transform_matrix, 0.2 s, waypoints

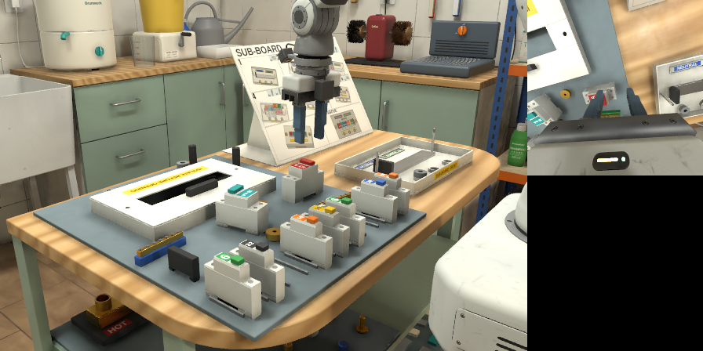R 545 -103 119, 3 -1 -100, -19 -98 0, 41. Base. Camera -10 674 373, 62 -71 -34, -76 -65 -1
matrix: 0.981 -0.193 0.030 0.545 -0.193 -0.981 -0.010 -0.103 0.032 0.004 -0.999 0.119; gripper: 0.041
base: 0.000 0.000 0.000

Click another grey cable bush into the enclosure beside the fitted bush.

matrix: 0.977 -0.210 0.028 0.614 -0.210 -0.978 -0.005 -0.030 0.028 -0.001 -1.000 0.119
base: -0.001 0.000 0.001
